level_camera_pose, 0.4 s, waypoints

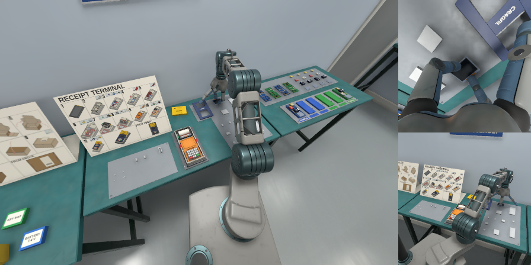R 123 607 717, 0 100 0, -39 0 92, 30, tips 0 -24 158, 124 0 138, 0 25 158, -124 0 138. Base. Camera 637, 0 81 59, 100 0 0
R531652429500600500461500592030t500500500i500500500m500500500r500500500 B500500500

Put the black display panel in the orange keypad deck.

R531652429500600500461500592012t500507498i495500504m500492498r505500505
